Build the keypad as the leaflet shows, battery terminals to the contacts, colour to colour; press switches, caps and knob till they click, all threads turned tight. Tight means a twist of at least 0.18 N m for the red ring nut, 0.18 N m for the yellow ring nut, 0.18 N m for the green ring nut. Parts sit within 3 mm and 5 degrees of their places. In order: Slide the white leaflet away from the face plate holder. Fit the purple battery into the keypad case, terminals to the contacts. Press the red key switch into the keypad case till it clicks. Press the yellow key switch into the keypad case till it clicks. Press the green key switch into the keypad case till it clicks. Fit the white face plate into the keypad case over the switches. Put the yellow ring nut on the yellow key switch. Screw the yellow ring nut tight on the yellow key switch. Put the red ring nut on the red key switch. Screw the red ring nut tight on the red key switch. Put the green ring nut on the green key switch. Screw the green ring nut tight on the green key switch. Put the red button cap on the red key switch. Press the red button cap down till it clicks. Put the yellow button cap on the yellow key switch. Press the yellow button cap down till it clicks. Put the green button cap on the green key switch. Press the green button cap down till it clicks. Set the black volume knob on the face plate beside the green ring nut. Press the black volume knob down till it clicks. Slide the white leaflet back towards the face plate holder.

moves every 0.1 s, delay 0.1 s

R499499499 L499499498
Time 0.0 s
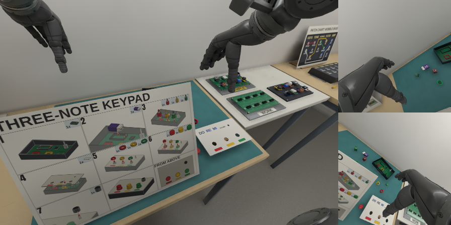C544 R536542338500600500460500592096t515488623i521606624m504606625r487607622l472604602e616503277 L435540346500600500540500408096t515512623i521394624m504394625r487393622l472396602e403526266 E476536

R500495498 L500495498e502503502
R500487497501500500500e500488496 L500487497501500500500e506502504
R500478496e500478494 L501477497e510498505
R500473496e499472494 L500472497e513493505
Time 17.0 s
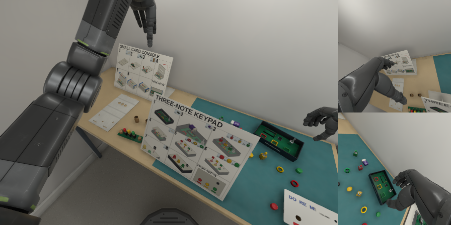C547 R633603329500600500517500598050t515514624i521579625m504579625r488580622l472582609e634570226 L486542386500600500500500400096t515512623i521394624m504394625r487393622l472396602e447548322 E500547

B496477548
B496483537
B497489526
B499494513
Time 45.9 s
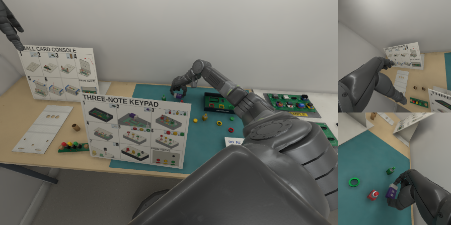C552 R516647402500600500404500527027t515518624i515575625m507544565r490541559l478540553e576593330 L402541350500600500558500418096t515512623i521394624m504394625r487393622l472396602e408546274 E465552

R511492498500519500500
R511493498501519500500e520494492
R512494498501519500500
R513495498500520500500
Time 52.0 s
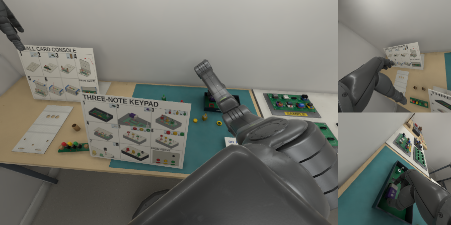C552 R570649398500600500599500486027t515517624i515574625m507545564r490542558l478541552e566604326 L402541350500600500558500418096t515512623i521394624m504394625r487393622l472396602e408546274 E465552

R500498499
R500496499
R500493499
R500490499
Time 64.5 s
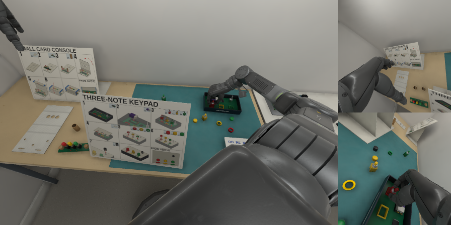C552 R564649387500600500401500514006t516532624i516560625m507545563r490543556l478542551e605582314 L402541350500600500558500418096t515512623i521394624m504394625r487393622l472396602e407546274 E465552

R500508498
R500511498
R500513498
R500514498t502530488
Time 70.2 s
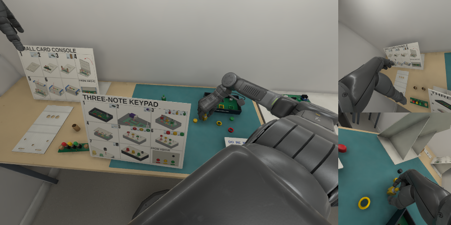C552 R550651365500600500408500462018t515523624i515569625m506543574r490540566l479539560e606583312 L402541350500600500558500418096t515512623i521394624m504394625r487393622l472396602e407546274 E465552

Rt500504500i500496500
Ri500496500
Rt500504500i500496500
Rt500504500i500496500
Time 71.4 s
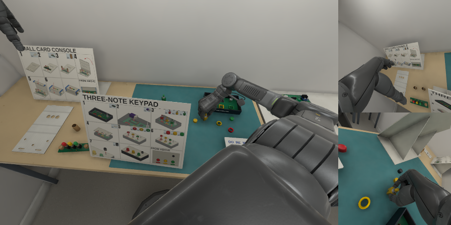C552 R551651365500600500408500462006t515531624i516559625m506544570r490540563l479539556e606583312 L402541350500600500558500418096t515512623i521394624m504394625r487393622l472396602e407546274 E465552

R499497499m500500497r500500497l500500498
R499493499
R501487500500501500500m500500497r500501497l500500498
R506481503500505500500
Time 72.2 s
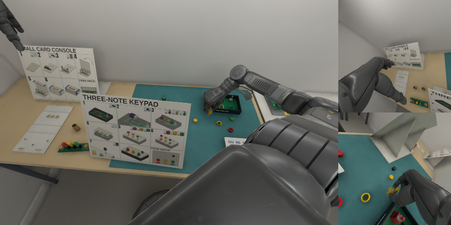C552 R557641370500600500403500476006t515532624i516560625m506544564r490541557l478541552e609577311 L402541350500600500558500418096t515512623i521394624m504394625r487393622l472396602e407546274 E465552

R534489523500517500500e504492499
R535495524500516500500e501496500
R532501523500516500500
R524509517500514499500
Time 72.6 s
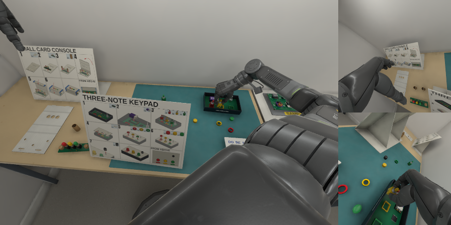C552 R571638380499600500400499500006t515532624i516560625m506545563r490542556l478541551e611574310 L402541350500600500558500418096t515512623i521394624m504394625r487393622l472396602e407546274 E465552

R515515510501511499500
R508515504501507499500
R502510501500505500500
R500505500
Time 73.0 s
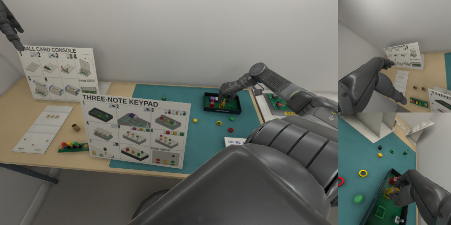C552 R577644384500600500401500514006t515532624i516560625m506545563r490542556l478541551e610577310 L402541350500600500558500418096t515512623i521394624m504394625r487393622l472396602e407546274 E465552

hold
hold
R499498498
hold
R500500498
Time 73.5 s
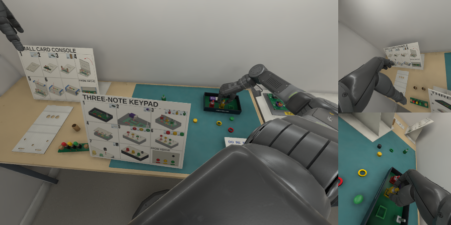C552 R577645385500600500401500516006t515532624i516560625m506545563r490542556l478541551e609578310 L402541350500600500558500418096t515512623i521394624m504394625r487393622l472396602e407546274 E465552

R501503498501501500500
R500504499
R500504499
R500504499
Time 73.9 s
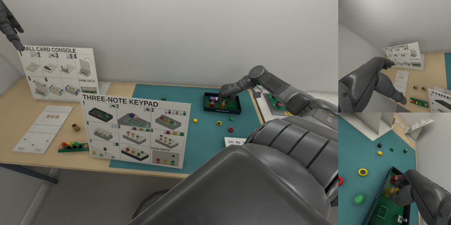C552 R578647384499600500401499517006t515532624i516560625m506545563r490542556l478541551e609579310 L402541350500600500558500418096t515512623i521394624m504394625r487393622l472396602e407546274 E465552

R500504498
R499504498
R499504499
R500506498
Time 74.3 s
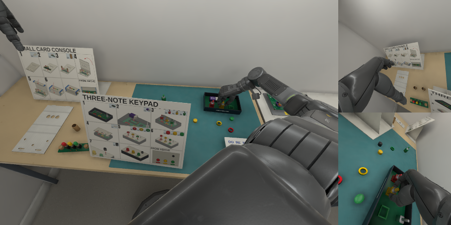C552 R578649385499600501401499517006t515532624i516560625m506545563r490542556l478541551e608580310 L402541350500600500558500418096t515512623i521394624m504394625r487393622l472396602e407546274 E465552

R500508498
R500510498
R500512498
R500514498
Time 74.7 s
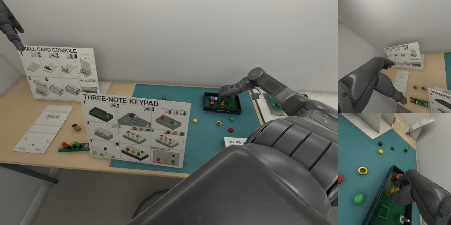C552 R578649386499600501401499517006t516532624i516560625m506545563r490542556l478541551e608581311 L402541351500600500558500418096t515512623i521394624m504394625r487393622l472396602e407546275 E465552

R500516497
R500517497
R500519498
R500500501500500500500
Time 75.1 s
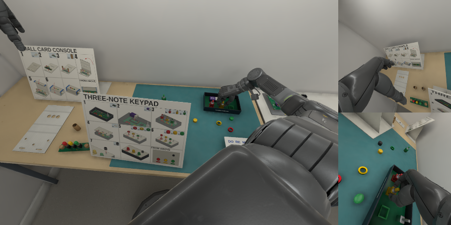C552 R578650386499600502401499517006t516531624i516559625m506545563r490542556l478541551e607582312 L402541351500600500558500418096t515512623i521394624m504394625r487393622l472396602e408546276 E465552

hold
hold
hold
hold
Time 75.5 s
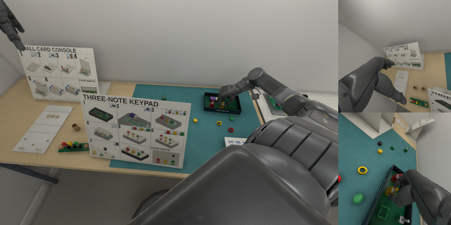C552 R578649385499600501401499517007t517531624i516559625m506545563r490542556l478541551e608581311 L402541351500600500558500418096t515512623i521394624m504394625r487393622l472396602e408546274 E465552

hold
R499499500
hold
hold
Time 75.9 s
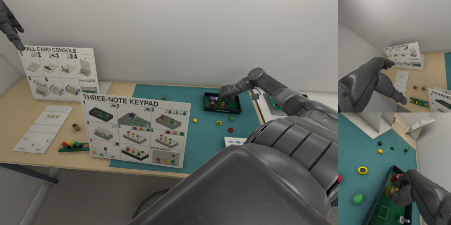C552 R578649385499600502401499517007t516531624i516559625m506545563r490542556l478541551e608581311 L402541351500600500558500418096t515512623i521394624m504394625r487393622l472396602e407546274 E465552

hold
R500500500t501521493i503481492r500501500
R500500501500499500500t500505499i501495499r500501500
Rt500499500i500501500r500499500
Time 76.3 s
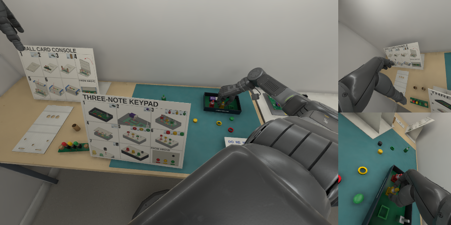C552 R578649385499600502401499517007t516530624i516559625m506545563r490542556l478541551e608581310 L402541350500600500558500418096t515512623i521394624m504394625r487393622l472396602e407546274 E465552

R500500501500501500500t500499500i500501500r500499500
R500499500t500499500i500502500
R500496499t500498500i500502500
R500487499t499494500i499507500m500500502r500499502l500499501
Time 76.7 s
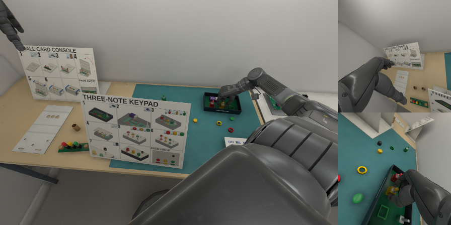C552 R578650385499600501401499517011t517528624i516562625m506545563r490542556l478541551e607581310 L402541350500600500558500418096t515512623i521394624m504394625r487393622l472396602e407546274 E465552

R499476498t499489500i499514500m500501504r500498503l501498503
R499462498500501500500t499489500i499514500m500500505r500499506l500499505
R499452499500502500500m500498507r500500504l500499504
R492450504500506500500i500504500m500498507r500500503l500500502
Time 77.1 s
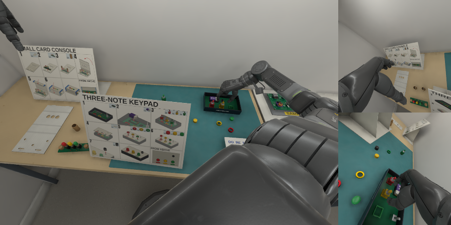C552 R578638385499600502402499518028t515517624i515576625m506545568r491540561l478539555e610577309 L402541350500600500558500418096t515512623i521394624m504394625r487393622l472396602e407546274 E465552

R483456511500510500500r500500502l501500502e505480504
R470469520500512500500
R462486525499512500500r500500502l500500502
R462496523500511500500r499500502l500500502
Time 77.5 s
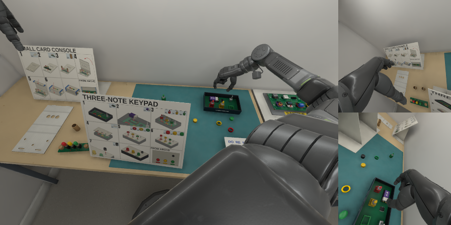C552 R569623392499600501405499532031t515515624i515578625m506543574r491540564l479539557e612568311 L402541350500600500558500418096t515512623i521394624m504394625r487393622l472396602e407546274 E465552

R467501519501510500500e489491519
R468505515501509501500r500500502e486514514
R462506515500510501500r500500501e481527513
R454507515500512500500e475532516
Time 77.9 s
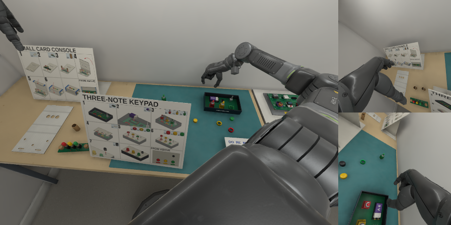C552 R554624400499600501411499545031t515515624i515578625m506543574r490540566l479539559e608565320 L402541350500600500558500418096t515512623i521394624m504394625r487393622l472396602e407546274 E465552

R449506514501513500500e474527516
R447507510501513500500
R447506505501513501500
R448506501501513501500
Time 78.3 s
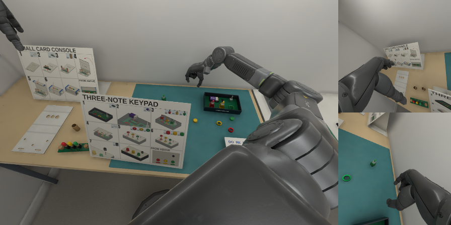C552 R533628405500600501420499561031t515515624i515578625m506543574r490540566l479539559e597576326 L402541350500600500558500418096t515512623i521394624m504394625r487393622l472396602e407546274 E465552

R448507497501513500500
R448508494500513500500
R449509491500513500500
R451510489501512500500
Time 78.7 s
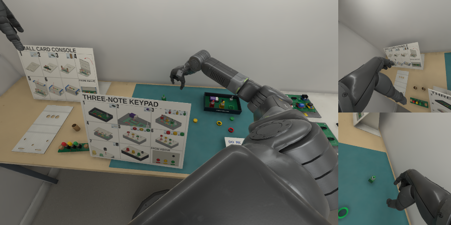C552 R511631405499600501433499574031t515515624i515578625m506543574r490540566l479539559e585585331 L402541350500600500558500418096t515512623i521394624m504394625r487393622l472396602e407546274 E465552

R459513488501510500500
R471514490501508501500
R485514493500506500500
R493512496500504500500
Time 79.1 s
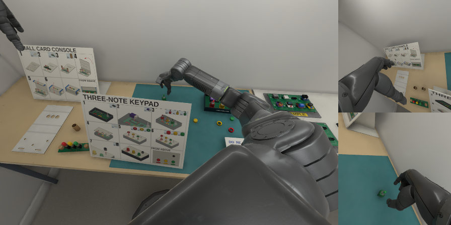C552 R497636401499600502443498582031t515515624i515578625m506543574r490540566l479539559e573593332 L402541350500600500558500418096t515512623i521394624m504394625r487393622l472396602e408546274 E465552

R498506498
hold
hold
R499503497500499500500t500503500i500497500
R499508495500498500500t500505500i500495500
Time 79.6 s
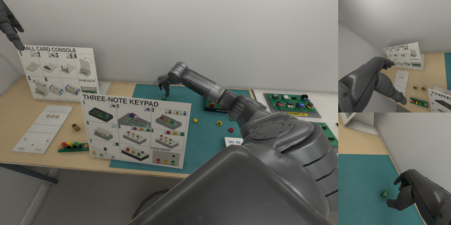C552 R495640400499600501446498584031t515515624i515578625m506543574r490540566l479539559e571596331 L402541350500600500558500418096t515512623i521394624m504394625r487393622l472396602e408546274 E465552

R499516495499497500500t500505500
R499521496500497500500t499505500i500495500
R500519497t500504500i500496500
R500512498t500504500i500496500
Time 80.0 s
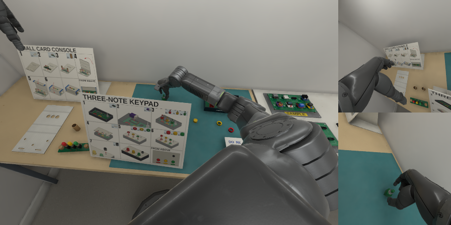C552 R495646399499600501443499582023t515520624i515573625m506543574r490540566l479539559e571597330 L402541350500600500558500418096t515512623i521394624m504394625r487393622l472396602e408546274 E465552

R500505499t500504500i500496500
R500502499t500504500i500496500
R500500499t500505500i500496500
Rt500505500i500495500
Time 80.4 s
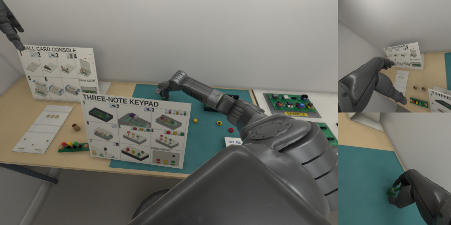C552 R495650399499600501443499582016t515525625i515568625m506543574r490540566l479539559e570599329 L402541350500600500558500418096t515512623i521394624m504394625r487393622l472396602e408546274 E465552

Rt500505500i500495500
Rt500505500i500495500
Rt500504500i501495500
Rt500505499i501495499
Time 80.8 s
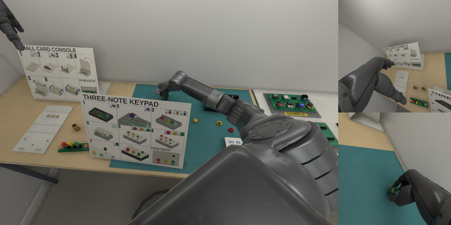C552 R495651399499600501443499582008t515530625i515563626m506543574r490540566l479539559e570599329 L402541350500600500558500418096t515512623i521394624m504394625r487393622l472396602e408546274 E465552

Rt502516494i503484494m500500498r500500498l500500498
Rt503527489i505474488m500500497r500500497
R500498499t503530487i505472487m500500497r500500497l501500497
R500493499500501500500t503530487i505472487m500500497r500500497
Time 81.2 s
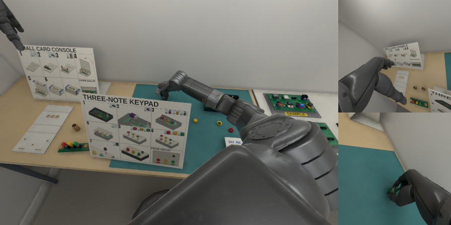C552 R495651399499600501443499582005t515532624i515561625m507544572r490540564l478539558e570599329 L402541350500600500558500418096t515512623i521394624m504394625r487393622l472396602e408546274 E465552

R501487499500502500500m500500497r500500497l501501498
R505483500500506500500i505472487m500500497r500500497l501501498
R511482502500511500500m500500497r500500497l500500498
R519484504500515499500m500500497l500500498
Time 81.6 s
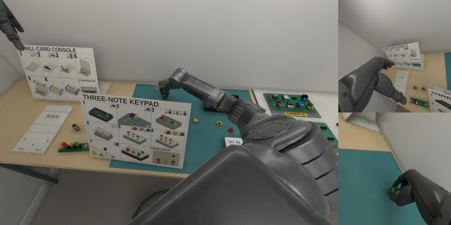C552 R496646399499600501448499585005t515533624i517561625m507544568r490540560l479540555e571598329 L402541350500600500558500418096t515512623i521394624m504394625r487393622l472396602e408546274 E465552

R526487506500518500500t505529487m500500497r500501497l500500498
R530491506500519500500
R532494505500519500500m500501498l500501498
R531496504500519500500
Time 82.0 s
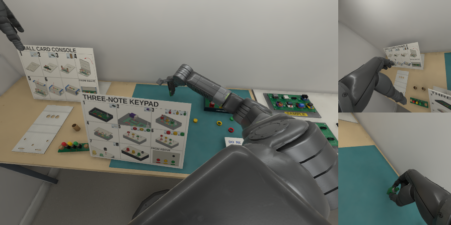C552 R507641402499600501472499596005t515533624i516561625m507544565r490541557l479540552e575597328 L402541350500600500558500418096t515512623i521394624m504394625r487393622l472396602e408546274 E465552

R531497503500519500500m500501498r500501499
R531497502500519500500
R530497501500519500500
R530496501500519499500r499501499l500501500
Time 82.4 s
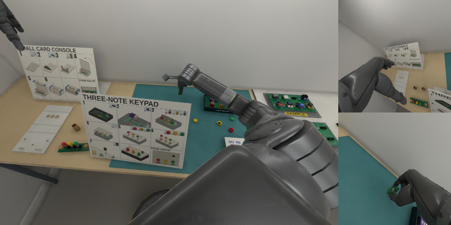C552 R519641404499600501496499600005t515533624i516561625m507545563r490541557l478541551e580597325 L402541350500600500558500418096t515512623i521394624m504394625r487393622l472396602e408546274 E465552

R530496500500519499500e508496498
R530496499500519500500
R530497498500519500500
R530498496499519500500
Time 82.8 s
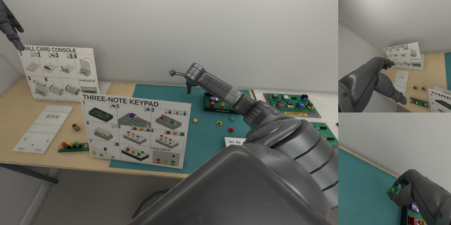C552 R533640404499600501527499596005t515533624i516561625m507545562r490542556l478542551e583596324 L402541350500600500558500418096t515512623i521394624m504394625r487393622l472396602e408546274 E465552

R530497496500519500500
R530496495500519500500
R530496493500519500500
R529497492500519499500
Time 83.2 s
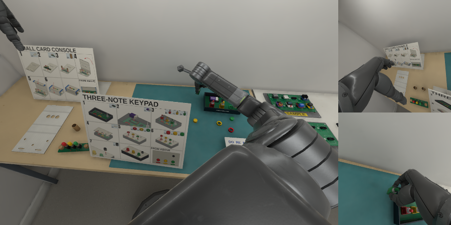C552 R545639403499600501550500587005t515533624i516561625m507545562r490542556l478542551e586596322 L402541350500600500558500418096t515512623i521394624m504394625r487393622l472396602e407546274 E465552

R529497492500519499500
R529497491500519500500
R529497490500519500500
R528497489499519500500
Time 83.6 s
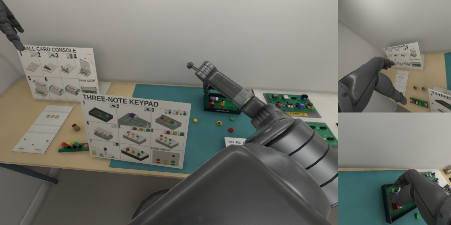C552 R559638400499600501574500567005t515533624i516561625m507545562r490542556l478542551e589596320 L402541350500600500558500418096t515512623i521394624m504394625r487393622l472396602e407546274 E465552

R528496488499519500500t506529488r500501500
R528497487500519500500e508497495
R528497486500519499500
R528496485500519499500
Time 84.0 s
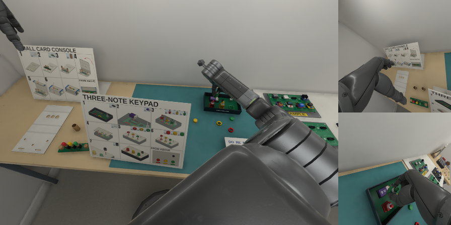C552 R571638395499600501590500544006t517533624i516561625m507545562r490543556l478542551e592595317 L402541350500600500558500418096t515512623i521394624m504394625r487393622l472396602e407546274 E465552

R527497484500518500500
R527499483500519500500
R527501482500519500500
R526505482500519500500t501529488
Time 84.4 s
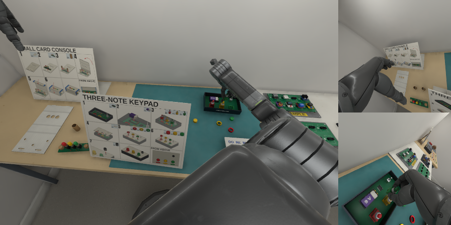C552 R582637388499600501598500518006t518533624i516561625m507545562r490543556l478542551e594596314 L402541350500600500558500418096t515512623i521394624m504394625r487393622l472396602e407546274 E465552

R523510483500518500500
R516514487499516500500
R509514492499513500500
R504510497500509499500
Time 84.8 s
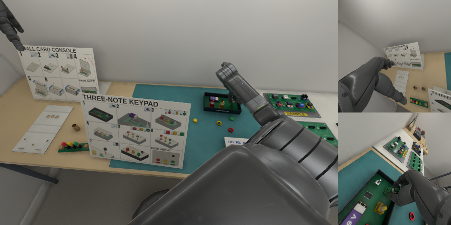C552 R591643383499600500600501493006t517533624i516561625m507545562r490543556l478542551e594598311 L402541350500600500558500418096t515512623i521394624m504394625r487393622l472396602e407546274 E465552

R502507498500506499500
R500503498
L500499498
hold
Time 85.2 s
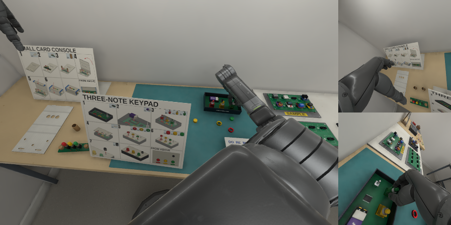C552 R592646382500600500599500485006t517533624i516561625m507545562r490543556l478542551e592600311 L402541350500600500558500418096t515512623i521394624m504394625r487393622l472396602e407546274 E465552

hold
hold
R500501500
R501503500500499500500
R500504500
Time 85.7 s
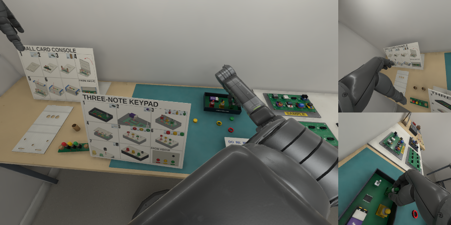C552 R592646382500600500599500485006t517533624i516561625m507545562r490543556l478542551e592600311 L402541350500600500558500418096t515512623i521394624m504394625r487393622l472396602e407546274 E465552

R500504499
R499505499
R500506499
R500508499
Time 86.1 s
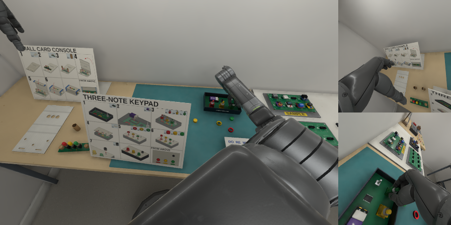C552 R592647383500600501599500486005t516533624i516561625m507545562r490543556l478542551e592601312 L402541351500600500558500418096t515512623i521394624m504394625r487393622l472396602e408546275 E465552

R500510500
R500511500
R500513500
R500510499t503530487e501500499
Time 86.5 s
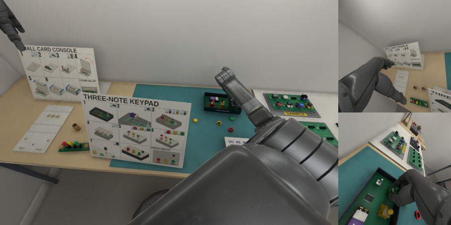C552 R592649383500600501599500486006t516533624i516561625m507545562r490543556l478542551e592601312 L402541351500600500558500418096t515512623i521394624m504394625r487393622l472396602e408546275 E465552

R499512498
R500513499
R500515499
R500517499
